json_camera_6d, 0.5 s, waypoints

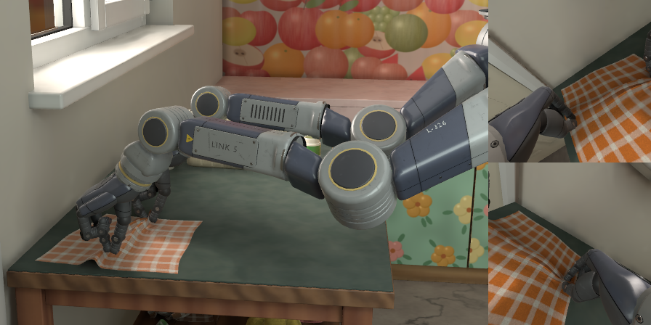R -175 97 1490, -3 99 13, -98 -5 19, 0, tips 16 38 124, 17 53 124, 7 45 63, -10 43 56, -22 42 51. L -215 132 1294, 2 92 38, 98 5 -18, 0, tips 15 -38 125, 17 -50 125, 6 -44 71, -10 -40 63, -21 -39 57. Base. Camera 1278, 0 -97 -26
{"right": {"position": [-0.175, 0.097, 1.490], "rotation": [-0.191, 0.126, -0.973, -0.981, -0.051, 0.186], "gripper": 0.000, "thumb": [0.016, 0.038, 0.124], "index": [0.017, 0.053, 0.124], "middle": [0.007, 0.045, 0.063], "ring": [-0.010, 0.043, 0.056], "little": [-0.022, 0.042, 0.051]}, "left": {"position": [-0.215, 0.132, 1.294], "rotation": [0.184, -0.378, 0.907, 0.983, 0.050, -0.178], "gripper": 0.000, "thumb": [0.015, -0.038, 0.125], "index": [0.017, -0.050, 0.125], "middle": [0.006, -0.044, 0.071], "ring": [-0.010, -0.040, 0.063], "little": [-0.021, -0.039, 0.057]}, "base": [0.000, 0.000, 0.000]}

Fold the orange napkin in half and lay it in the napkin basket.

{"right": {"position": [-0.177, 0.087, 1.488], "rotation": [-0.191, 0.126, -0.973, -0.981, -0.051, 0.186], "gripper": 0.000, "thumb": [0.017, 0.052, 0.118], "index": [0.019, 0.041, 0.119], "middle": [0.007, 0.045, 0.063], "ring": [-0.010, 0.043, 0.056], "little": [-0.022, 0.042, 0.051]}, "left": {"position": [-0.218, 0.127, 1.293], "rotation": [0.184, -0.378, 0.907, 0.983, 0.050, -0.178], "gripper": 0.035, "thumb": [0.015, -0.013, 0.124], "index": [0.015, -0.081, 0.125], "middle": [0.006, -0.044, 0.073], "ring": [-0.010, -0.040, 0.066], "little": [-0.021, -0.039, 0.059]}, "base": [0.000, 0.000, 0.000]}
